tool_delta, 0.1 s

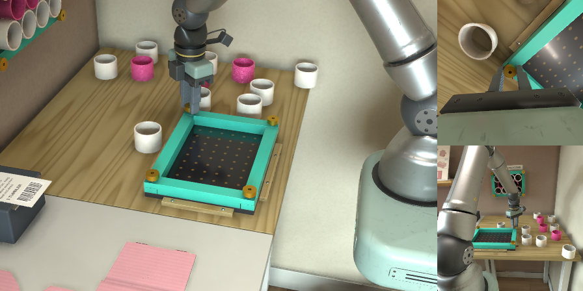R -46 693 1206, 0 100 0, 58 0 -82, 25. Camera 747, 1 55 83, 100 -3 0

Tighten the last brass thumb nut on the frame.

R501500501499500559494
